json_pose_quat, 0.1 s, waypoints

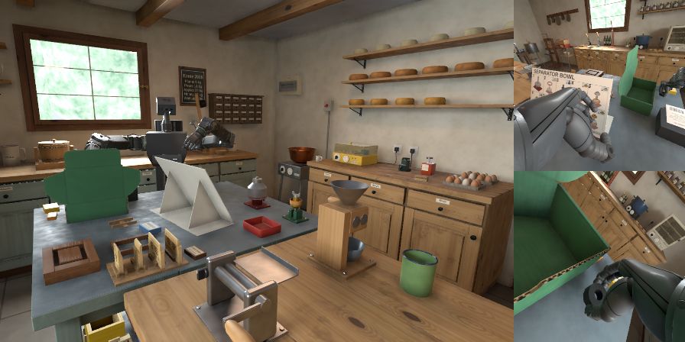R 691 -386 35, 0 0 -100, 65 -76 0, 33, tips 13 15 104, 21 60 105, 5 61 105, -8 34 51, -18 33 47. L 619 140 282, -15 -57 -81, -97 26 0, 25, tips 13 -13 90, 14 -66 91, 5 -37 62, -8 -34 55, -18 -33 50. Base. Camera 2222 224 491, -96 19 -20, 19 98 2
{"right": {"position": [0.691, -0.386, 0.035], "rotation": [0.001, 0.938, 0.347, -0.001], "gripper": 0.033, "thumb": [0.013, 0.015, 0.104], "index": [0.021, 0.060, 0.105], "middle": [0.005, 0.061, 0.105], "ring": [-0.008, 0.034, 0.051], "little": [-0.018, 0.033, 0.047]}, "left": {"position": [0.619, 0.140, 0.282], "rotation": [0.247, 0.577, -0.755, 0.191], "gripper": 0.025, "thumb": [0.013, -0.013, 0.090], "index": [0.014, -0.066, 0.091], "middle": [0.005, -0.037, 0.062], "ring": [-0.008, -0.034, 0.055], "little": [-0.018, -0.033, 0.050]}, "base": [0.000, 0.000, 0.000]}

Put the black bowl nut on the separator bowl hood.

{"right": {"position": [0.676, -0.375, 0.057], "rotation": [0.001, 0.925, 0.379, -0.001], "gripper": 0.019, "thumb": [0.015, 0.038, 0.098], "index": [0.019, 0.049, 0.102], "middle": [0.005, 0.051, 0.102], "ring": [-0.008, 0.034, 0.050], "little": [-0.017, 0.033, 0.046]}, "left": {"rotation": [0.248, 0.579, -0.753, 0.191], "gripper": 0.026, "thumb": [0.013, -0.013, 0.091], "index": [0.013, -0.066, 0.092], "middle": [0.005, -0.037, 0.061], "little": [-0.017, -0.033, 0.049]}, "base": [0.000, 0.000, 0.001]}
